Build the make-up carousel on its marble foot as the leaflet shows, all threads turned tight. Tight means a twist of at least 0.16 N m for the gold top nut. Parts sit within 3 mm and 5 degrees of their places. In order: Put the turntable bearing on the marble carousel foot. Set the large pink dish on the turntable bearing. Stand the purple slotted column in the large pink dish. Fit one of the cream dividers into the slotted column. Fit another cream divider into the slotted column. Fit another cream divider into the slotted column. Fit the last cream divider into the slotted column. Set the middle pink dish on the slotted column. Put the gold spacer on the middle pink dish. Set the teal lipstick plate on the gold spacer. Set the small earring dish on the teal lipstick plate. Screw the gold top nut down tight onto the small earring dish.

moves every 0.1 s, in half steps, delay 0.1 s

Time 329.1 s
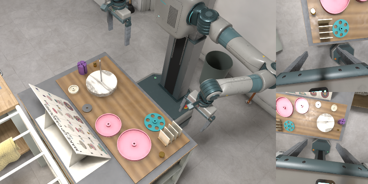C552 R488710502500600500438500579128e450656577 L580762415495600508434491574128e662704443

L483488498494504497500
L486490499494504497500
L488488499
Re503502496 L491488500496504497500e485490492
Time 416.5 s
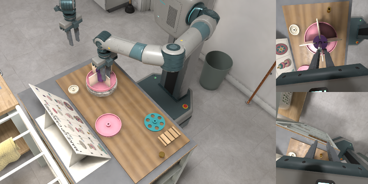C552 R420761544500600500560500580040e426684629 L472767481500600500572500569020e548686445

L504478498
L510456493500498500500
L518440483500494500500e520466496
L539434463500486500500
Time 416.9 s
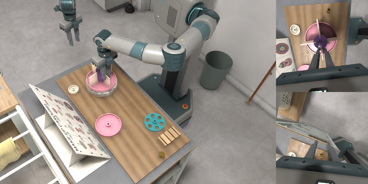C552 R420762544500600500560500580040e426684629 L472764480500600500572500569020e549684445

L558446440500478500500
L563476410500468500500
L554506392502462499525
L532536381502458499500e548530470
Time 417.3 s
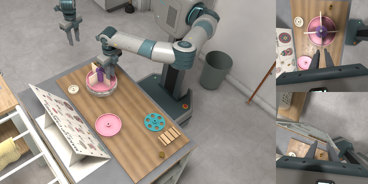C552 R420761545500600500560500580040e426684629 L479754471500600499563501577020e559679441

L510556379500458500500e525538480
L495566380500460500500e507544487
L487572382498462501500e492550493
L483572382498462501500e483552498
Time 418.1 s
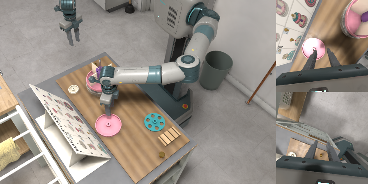C552 R420761544500600501560500580040e426684629 L480775431501600501521499598045e564693436

L493526461496486502500
L497512481
hold
hold
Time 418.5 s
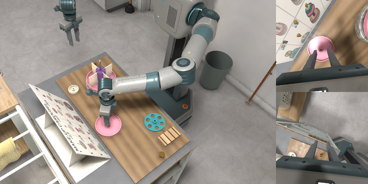C552 R420761544500600501560500580040e426684629 L478781422500600500511500599045e561697436

L500498500500500500500
hold
hold
hold
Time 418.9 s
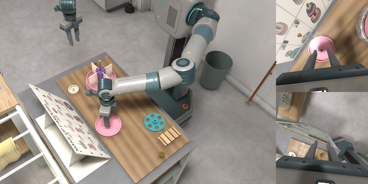C552 R420761544500600501560500580040e426684629 L478781421500600500511500599045e561698437

hold
hold
L502496504
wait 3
L504508500
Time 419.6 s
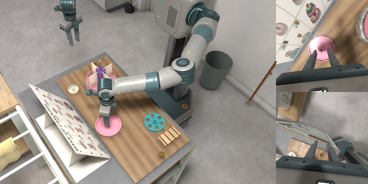C552 R420761544500600501560500580040e426684629 L478781422500600500511500599045e561698437

L505520497
L505534497
L504540498
L503534501
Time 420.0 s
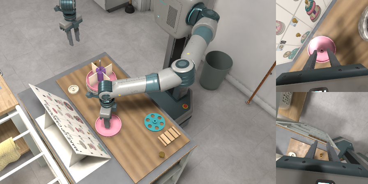C552 R420761544500600501560500580040e426684629 L478785421500600500511500599045e561699436

L503526501
L503512501
L501506502
L501502502
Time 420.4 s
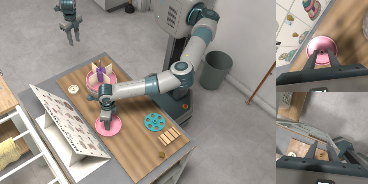C552 R420761544500600501560500580040e426684629 L478790421500600500511500599045e560703436

L501500502500500500460
L503498501500500500460
L503498501500500500463
hold
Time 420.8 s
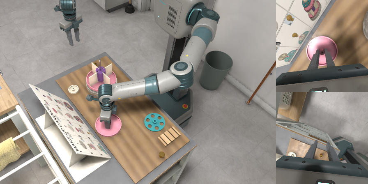C552 R420761544500600501560500580040e426684629 L478790421500600500511500599023e560703437

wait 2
L502486504
L501472506498498501500e495484503
L499448514498492501500e495470503
L496428527500484500500e494456506
L493414547502472499500
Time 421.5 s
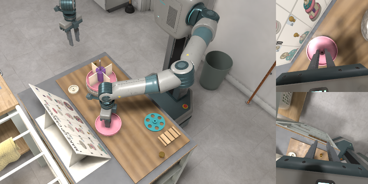C552 R420762544500600501560500580040e426684629 L478787422500600500510500600023e561700436

L488410563502464499500
L485412574500456500500
L484416576500454500500
L484418576500452500500
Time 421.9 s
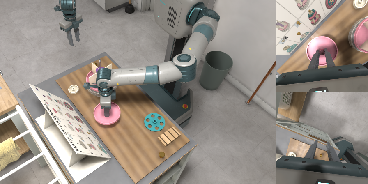C552 R420761544500600501560500580040e426684629 L476772431500600500490500599023e561691437

L484418576502454499500e475450522
L485418578502454499500e473448526
L485418578502452499500e474448527
L483420579500452500500e470452529
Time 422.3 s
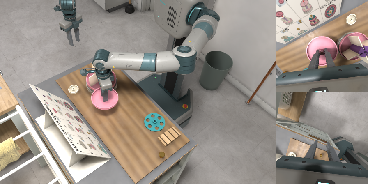C552 R420761544500600501560500580040e426684629 L473758444500600500462500593023e558682440

L484418576500452500500e471450531
L485420578502454499500e470450534
L486422576502454499500e471450536
L486430568500460500500
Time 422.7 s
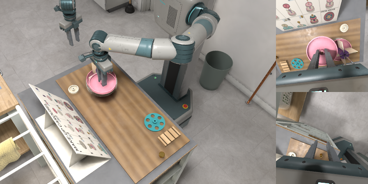C552 R420761544500600501560500580040e426684629 L470745457500600499438501578023e554672445

L490440558500466500500
L493456542501474502500
L496468527501482502500
L500484513
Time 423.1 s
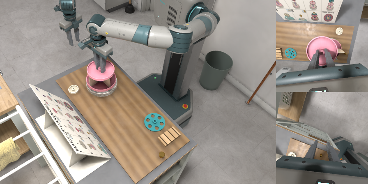C552 R420761545500600500560500580040e426684629 L467734468500600500422500563023e551665450

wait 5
L504498500
hold
hold
hold
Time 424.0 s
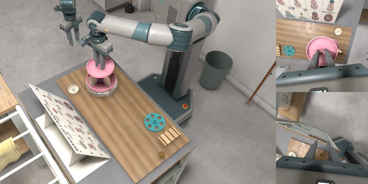C552 R420761544500600500560500580040e426684629 L467732469500600500420500559023e551664451

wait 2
L503498510
L501498522
L495498546
L493500567
L489502581e464492530
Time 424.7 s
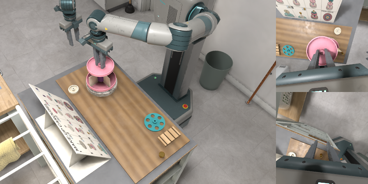C552 R420761544500600501560500580040e426684629 L466732472500600500420500560023e550663452

L490502584502500499500e463492533
L493504567e469494528
L496506548e477502517
L500512525
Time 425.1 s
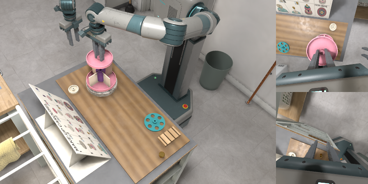C552 R420762545500600500560500580040e426684629 L464733486500600500420500559023e544661457

L503518510
L504522503
L504524498
L502532499
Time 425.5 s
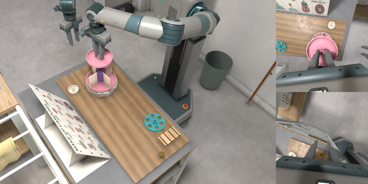C552 R420761544500600500560500580040e426684629 L464736489500600500420500559023e543662457

L504544500
L504564500
L504578500
L502576499e486540494
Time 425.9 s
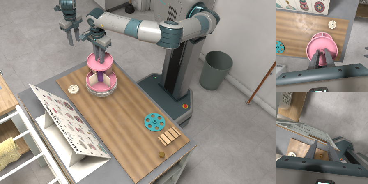C552 R420761545500600500560500580040e426684629 L464744489500600500420500559023e542666456

L503564501
L503544501
L504528500
hold
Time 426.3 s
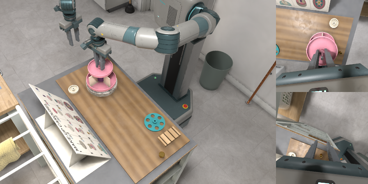C552 R420762545500600500560500580040e426684629 L464756489500600500420500559023e540672455

L502502499
hold
hold
L503498501500500500517
hold
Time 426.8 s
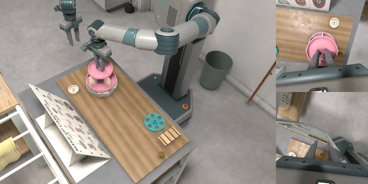C552 R420761545500600500560500580040e426684629 L464757489500600500420500559023e540673455

hold
hold
R507500496 L504494500
R518508491 L504486500
R539520479 L501468497
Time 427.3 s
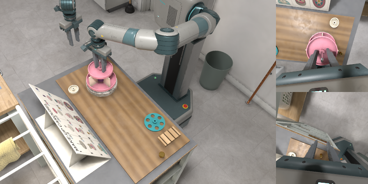C552 R420762544500600500560500580040e426684629 L464757489500600500420500559040e540673455

R563534464 L498446492
R586548452 L491436482
R599558443 L486444469
R604562440e505524420 L493466456e504492500
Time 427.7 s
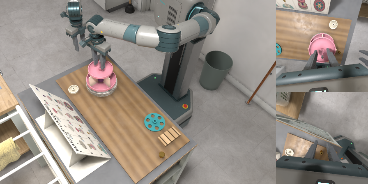C552 R431768538500600501560500580040e426686623 L463749487500600500420500559040e541670455

R601560442e507522419 L514490441
R586550452 L547510430
R565534465 L578524425
R541520478 L600532424
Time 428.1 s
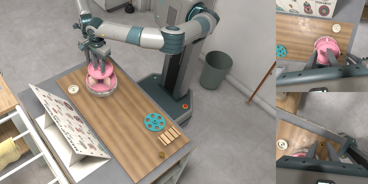C552 R447778529500600501560499580040e427690609 L465747477500600501420500559040e545669453

R521508489 L610536426e601518435
L611536427498500501505e602520441
L612536429e605522446
L612538429e606524453
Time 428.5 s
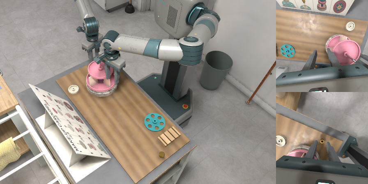C552 R450780526500600501560500580040e427691605 L484754464499600500420500559045e562672441

L613538431
L612538429
L613538431
L613538431
